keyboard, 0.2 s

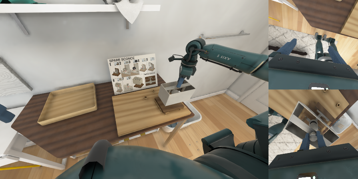R 268 338 416, -1 100 0, 38 0 93, 24. L -365 194 95, 0 100 0, 95 0 31, 110. Base. Camera 573, 0 68 73, 100 0 0

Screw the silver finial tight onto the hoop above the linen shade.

R> e1 x10
